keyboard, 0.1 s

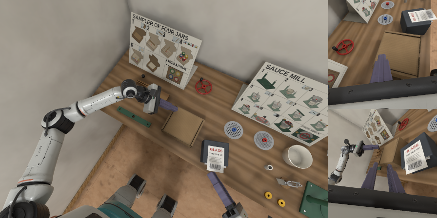R 152 667 -55, -43 28 86, 44 89 -7, 28. L 8 715 248, 70 71 -10, -14 -1 -99, 0. Base. Camera 1624, -6 94 33, 100 6 0

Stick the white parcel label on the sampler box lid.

R> d3 f6 s3 k2 e3 j2
